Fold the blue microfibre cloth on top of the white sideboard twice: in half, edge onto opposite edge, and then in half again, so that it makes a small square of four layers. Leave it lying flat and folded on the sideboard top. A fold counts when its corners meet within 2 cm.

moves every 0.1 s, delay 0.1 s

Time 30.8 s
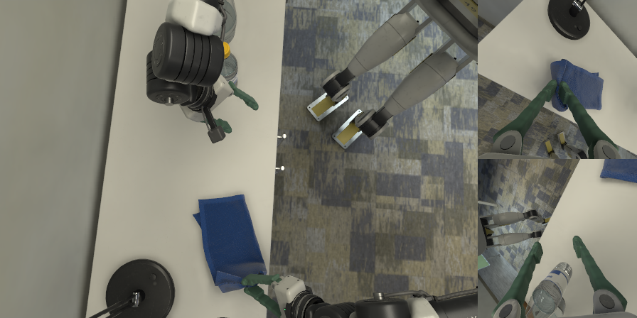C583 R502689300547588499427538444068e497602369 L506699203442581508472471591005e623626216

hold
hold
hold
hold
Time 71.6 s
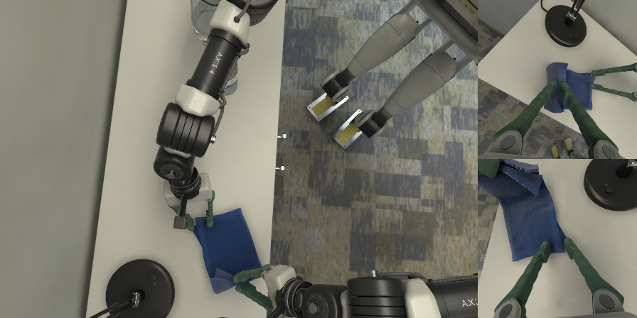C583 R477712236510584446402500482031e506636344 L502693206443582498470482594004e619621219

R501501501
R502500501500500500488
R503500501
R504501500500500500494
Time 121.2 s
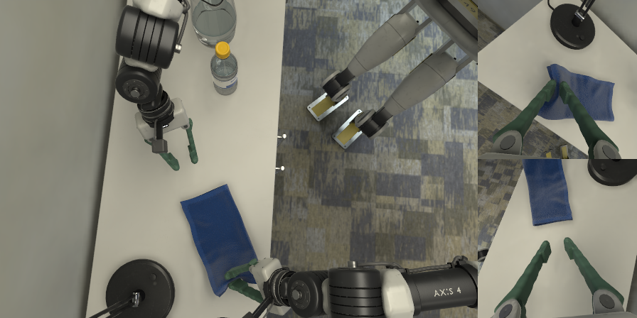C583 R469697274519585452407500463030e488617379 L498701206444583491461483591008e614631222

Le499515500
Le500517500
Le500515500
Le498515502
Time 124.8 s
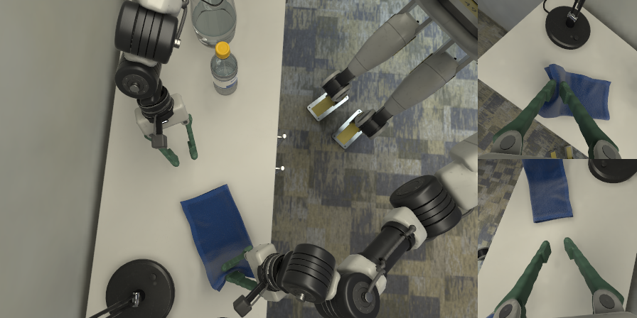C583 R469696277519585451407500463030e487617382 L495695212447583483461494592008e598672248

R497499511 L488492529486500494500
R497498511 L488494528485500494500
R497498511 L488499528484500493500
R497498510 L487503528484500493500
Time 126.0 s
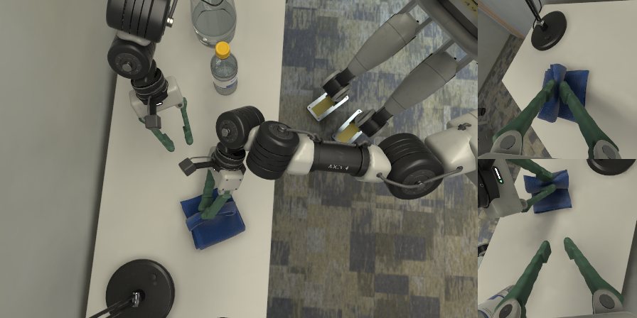C583 R466695285519585451407500463030e486616389 L481702244469567433468559574008e584661269

L499505503498500499500
L500502501
hold
hold
R500500501
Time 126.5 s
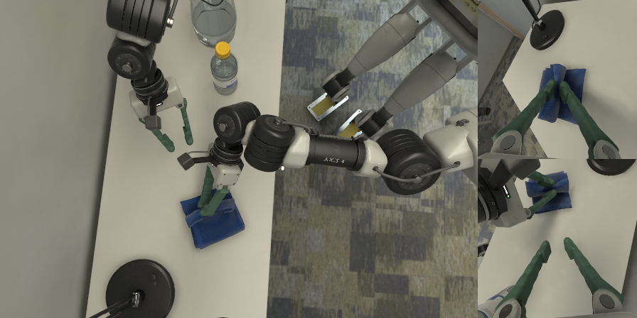C583 R466695284519585451407500463030e486616389 L481703245470566432468561573008e583662270

hold
R500500500
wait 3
R499498503 L500501501
R499495507 L500502501
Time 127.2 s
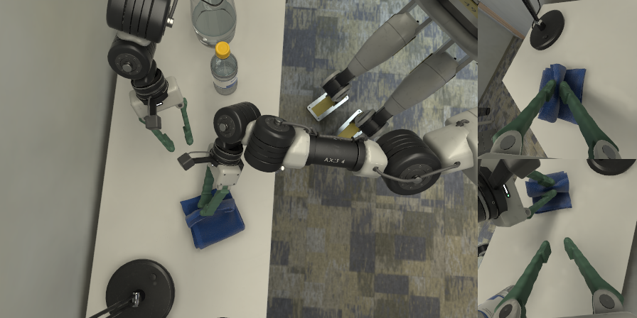C583 R466695285519585451407500463030e486616390 L481703245470566432468560573008e583662270

R498490512 L499503501
R498488515 L499503501499500500500
R498486517 L500503501e501504502
R497485519 L500503501499500499500e502506500
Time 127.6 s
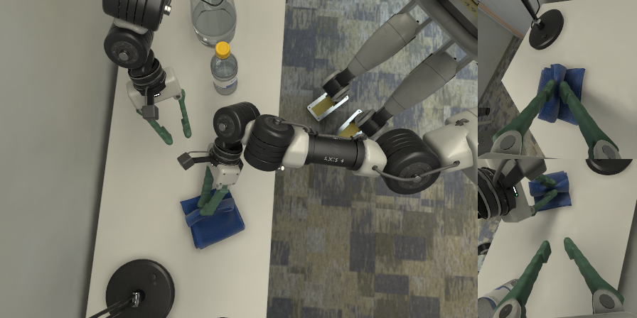C583 R465691290519585451407500463030e485613396 L480704245470566431468561573008e584663270

R497485519 L500504501498500499500e501504501
R497485519 L500505502e499500502
R497486518 L500505501e499500502
R498487516 L499503501e500501501
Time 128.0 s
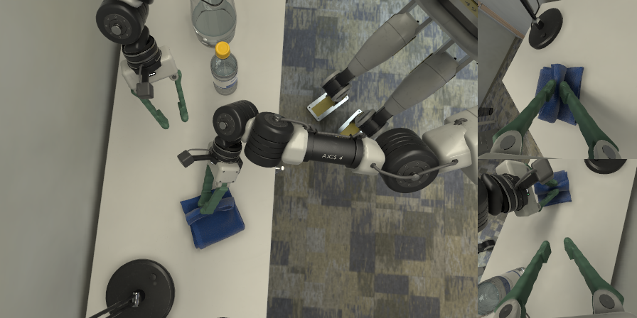C583 R464684298519585451407499463030e485609404 L480706246470565430469563571008e583664271

R499491512 L499504501
R499493508 L500504500
R499497504 L500503500
hold
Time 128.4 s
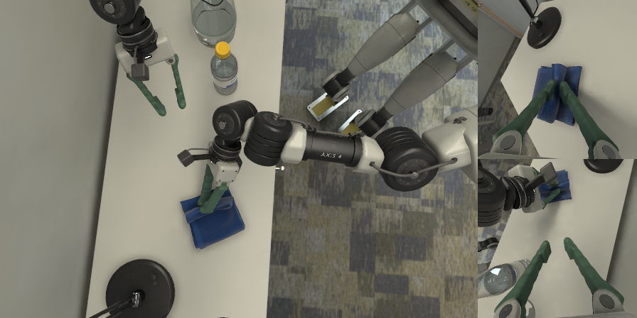C583 R463680303519585451407499463030e486608407 L480708246470565430469563571008e584664271

hold
hold
hold
L500499500500500500511
R500500500 L500498500
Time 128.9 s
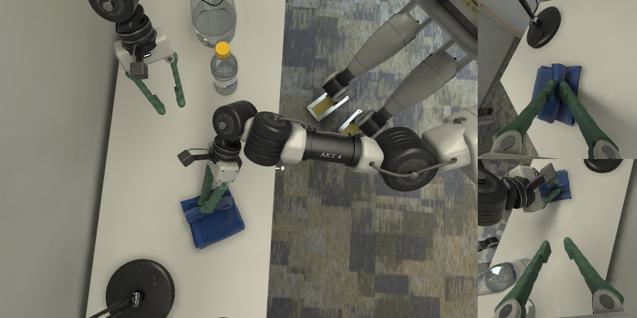C583 R463680303519585451407500463030e486608407 L480708246470565430469563571008e584664272

hold
Le503508498
hold
Le503509498
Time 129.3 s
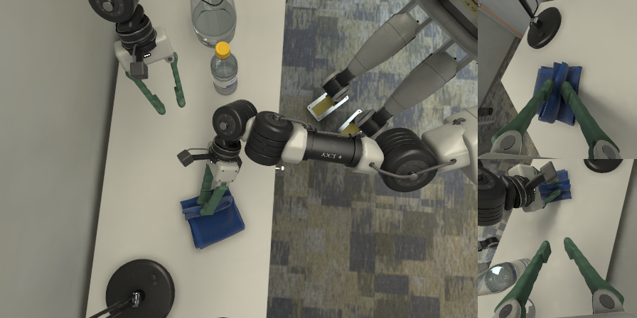C583 R463680303519585451407500463030e486608407 L480707246470565430469563572019e584665271

L500500500500500500512
L500499501
L499495503499501500507
L498495505501501502500
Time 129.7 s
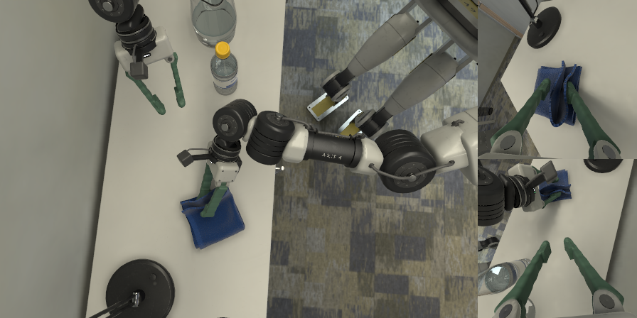C583 R463680303519585451407500463030e486608407 L480707246470565430469563572033e585667271

L496495506503502505500
L494493507506503507500
L493490508509504509500
L493487507510503510500
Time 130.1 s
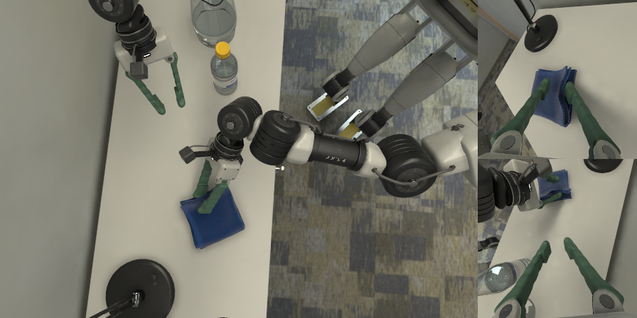C583 R463680303519585451407500463030e486608407 L478703250461567437467553578033e587671267

L494486506511502509500
L494486504511501508500
L495488503510501507500
L496489502507501506500
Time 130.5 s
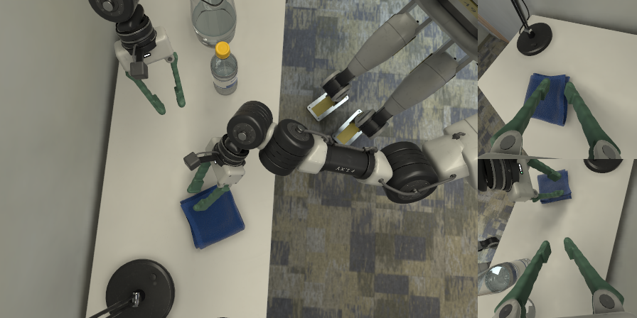C583 R463680303519585451407500463030e486608407 L476698252452571448463537585033e589674265

L497492502505501504500
L499496501
L500498500501500501500
L500500500
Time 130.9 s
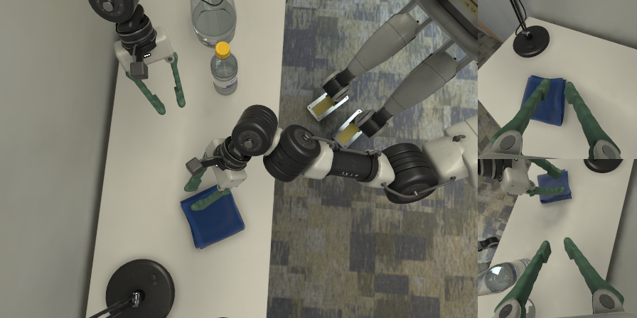C583 R463680303519585451407500463030e486608407 L475695252448572454462529588033e590676265

hold
hold
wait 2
R500500500500500500540
R500500500500500500540
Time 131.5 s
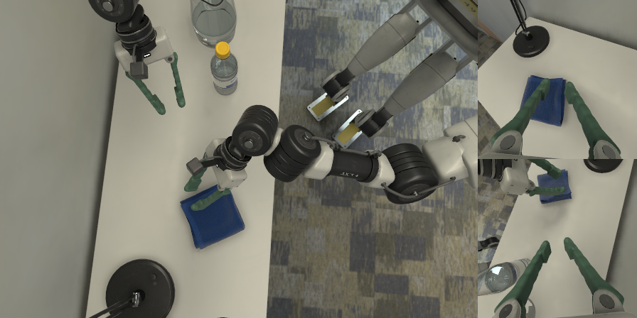C583 R463680303519585451407500463030e486608407 L475695252448571454462529588033e590676265

R500500500500500500540
R500500500500500500540
R500500500500500500540
R500500500500500500540
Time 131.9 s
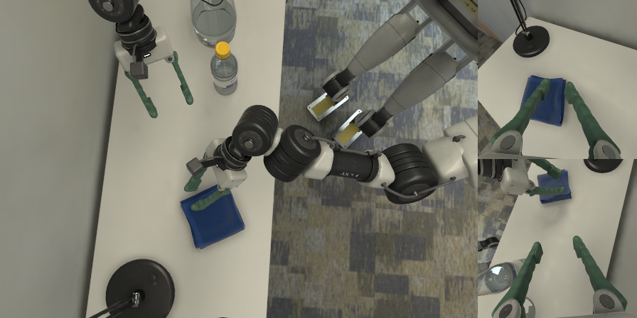C583 R463680303519585451407500463083e486608407 L475695252448571454462529588033e590676265

R500500500500500500540
R500500500500500500527
hold
hold
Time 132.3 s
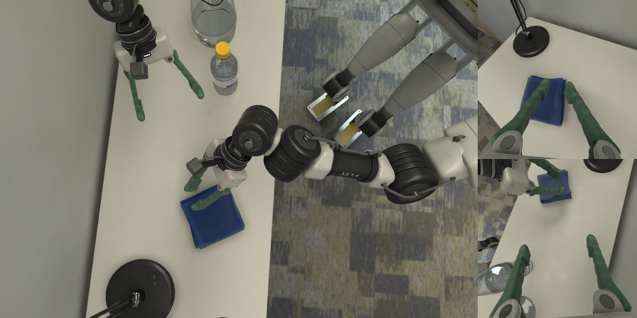C583 R463680303519585451407500463124e486608407 L475695252448571454462529588033e590676265

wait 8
L496501498503500501495
L492503496505500502484
L488506494509500504500
L486509492512500505479e500503504
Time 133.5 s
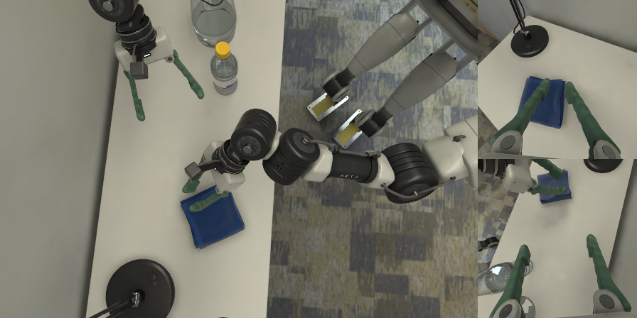C583 R463680303519585451407500463124e486608407 L472696251446573457462524589022e590675265

L485513490512500505500
L485515490511500506491
L488516491509500505500
L493515494506500503500
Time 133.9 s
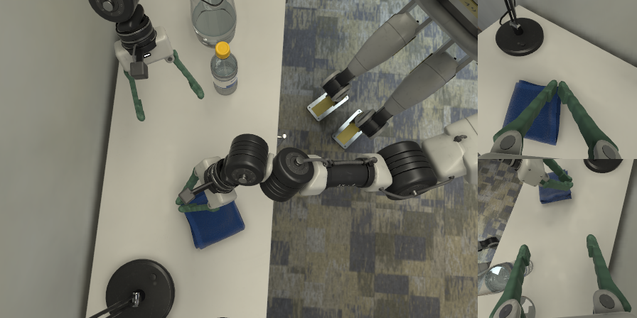C583 R463680303519585451407500463124e486608407 L466702247441575471460504592000e589675266

L497514497503500502500
L499514499
L500513500
L500510500
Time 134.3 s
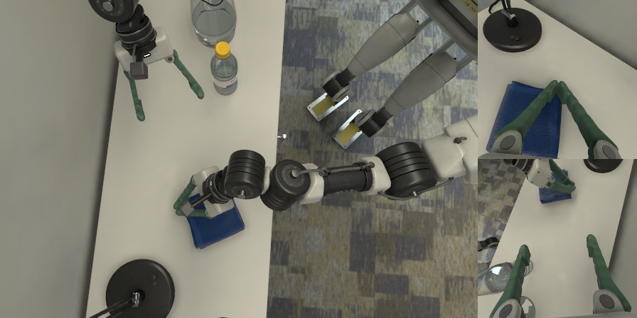C583 R463680303519585451407500463124e486608407 L464707246439575474460500592000e590677266

L500506500
L500504500
hold
L500500500
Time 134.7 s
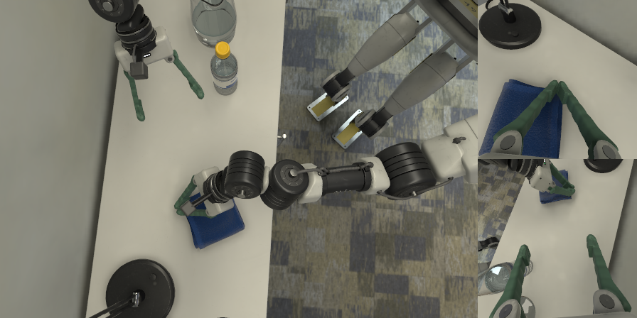C583 R463680303519585451407500463124e486608407 L464710246439575474460500592000e591678266

L498495501
L497489501
L502481499
L508475497500500500516
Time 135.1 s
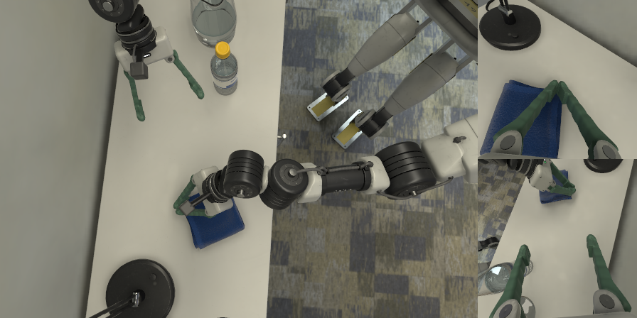C583 R463680303519585451407500463124e486608407 L464707246439575474460500592000e590676266

L514476493
L517478491500500500530
L518481491
L516483493500500499516
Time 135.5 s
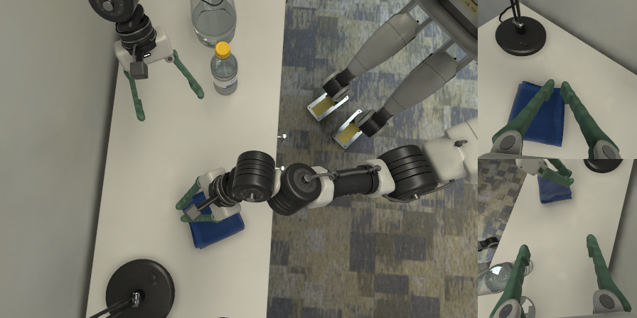C583 R463680303519585451407500463124e486608407 L470697243439575474460500592028e592680264

L512487494
L509491496
L505496498500500500500
hold
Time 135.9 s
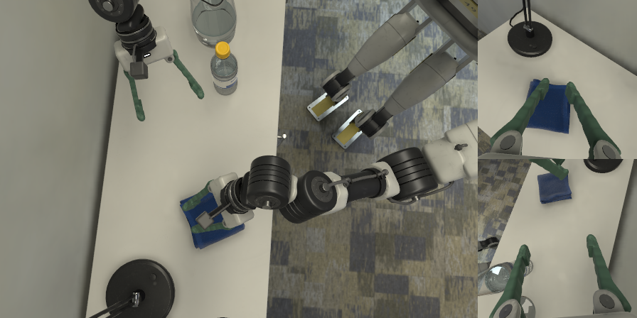C583 R463680303519585451407500463124e486608407 L475692241439575474461500592037e593681264

hold
hold
hold
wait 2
L505496498500500500509
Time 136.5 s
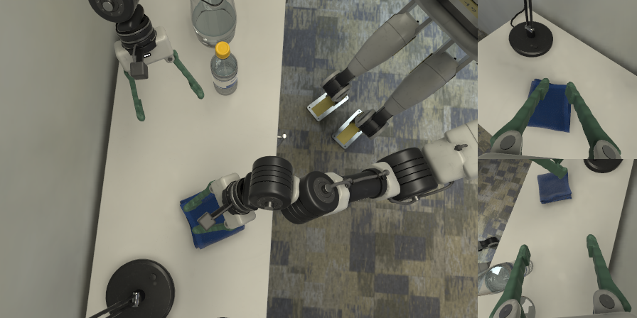C583 R463680303519585451407500463124e486608407 L475692241439575474460500592037e593681264

L511491495500500501528
L520486492501500502500
L527482489501500502540
L533480485501500502540
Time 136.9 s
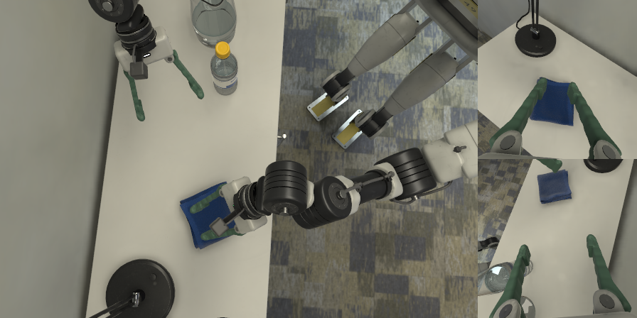C583 R463680303519585451407500463124e486608407 L482687238438574475461498592053e595684265

L534481484501500502500
L523489489500500501500
hold
Le503504501
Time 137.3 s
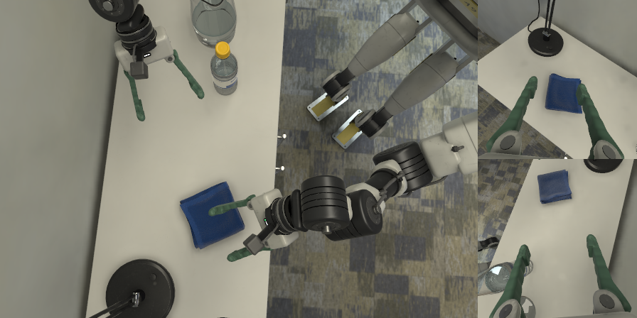C583 R463680303519585451407500463124e486608407 L493680233435572475461497592087e596690270

hold
hold
L500499500e503504500
L500499500
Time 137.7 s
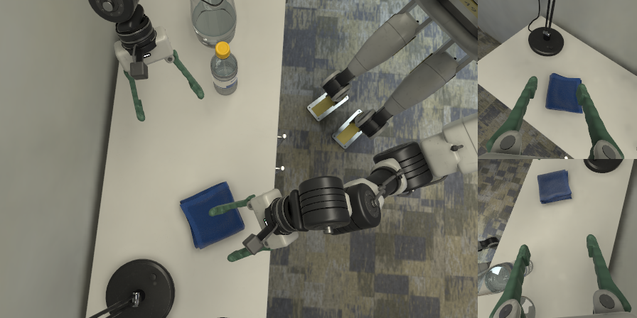C583 R463680303519585451407500463124e486608407 L493681233436573475461497592087e598692270

hold
hold
hold
hold
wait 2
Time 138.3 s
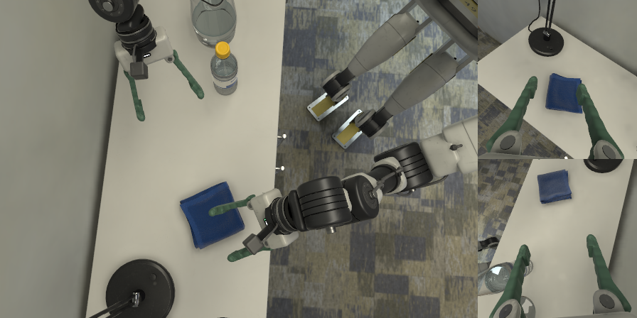C583 R463680303519585451407500463124e486608407 L493680233436572475461497592087e598692270

hold
L508497496500500501518e503503497
L524491488500500502500e508508494
L535487482500500503532
L542486479500500503500
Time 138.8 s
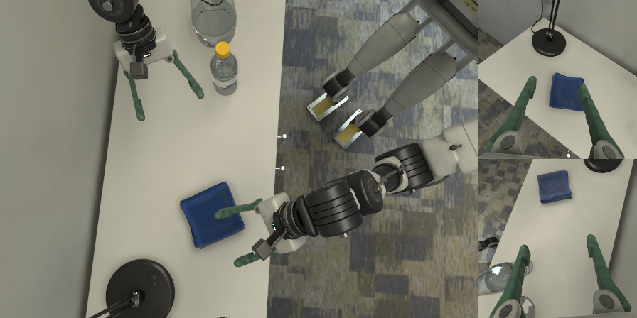C583 R463680303519585451407500463124e486608407 L500678228434571475461496592103e601695269

L537489481500500502521
L524494486
L513497492500500500500
L505499496
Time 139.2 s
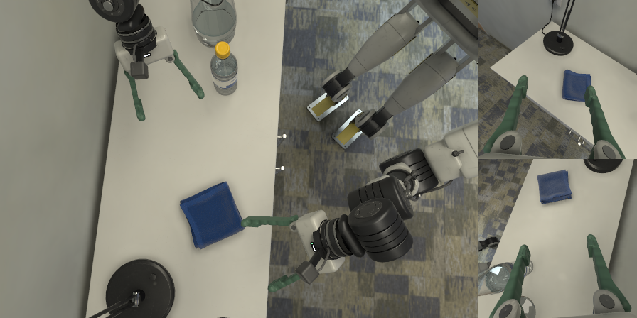C583 R463680303519585451407500463124e486608407 L512674222432569475461495592124e604698267

hold
L500500500
hold
hold
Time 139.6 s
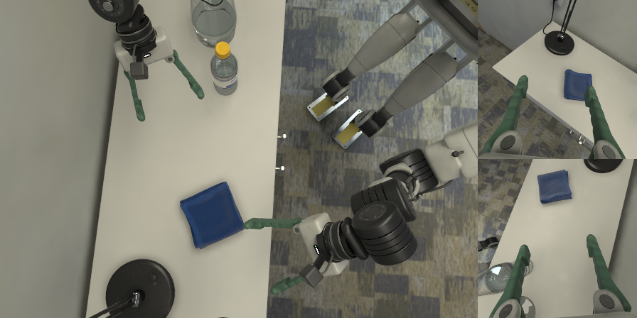C583 R463680303519585451407500463124e486608407 L512674222432569475461495592124e604698267

L500500500
hold
hold
hold
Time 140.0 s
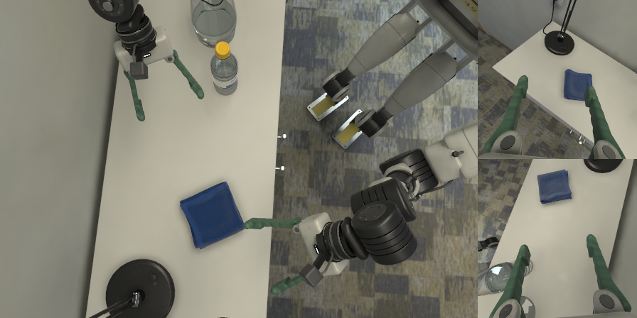C583 R463680303519585451407500463124e486608407 L512674222432570475461495592124e604698267

hold
hold
hold
hold
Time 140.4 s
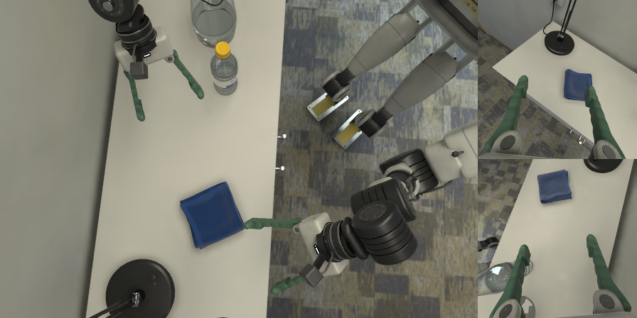C583 R463680303519585451407500463124e486608407 L512674222432570475461495592124e604698267

done
